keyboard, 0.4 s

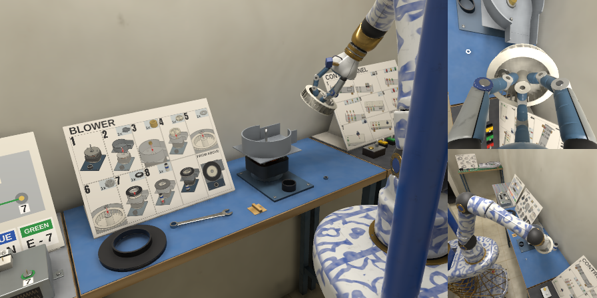R 294 289 1060, -50 84 24, -4 -30 95, 18, tips 0 -16 146, 14 9 146, -16 9 146. Base. Camera 1351, -3 39 92, 100 7 0

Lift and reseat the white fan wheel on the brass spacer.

> d25 f14 w11 i6 e5 j12 x15
